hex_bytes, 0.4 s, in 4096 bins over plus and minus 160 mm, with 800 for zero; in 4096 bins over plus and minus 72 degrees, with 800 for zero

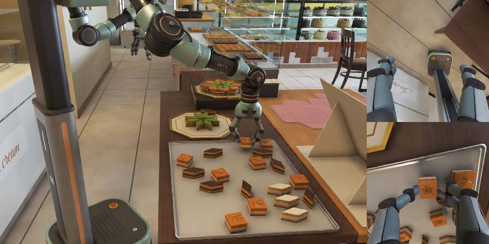R 226 502 978, 0 100 0, 100 0 -7, 31, tips 0 -24 145, 12 24 146, -12 24 146. L -224 344 1655, 0 100 0, 63 0 -78, 126, tips 0 75 145, 12 -74 147, -12 -74 147. Base. Camera 546, 0 41 91, 100 -1 0

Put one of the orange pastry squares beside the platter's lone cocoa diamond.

A4E681692806804545E2D800812800800800800800800800800800800800800800000800800800800800800800800800800800800
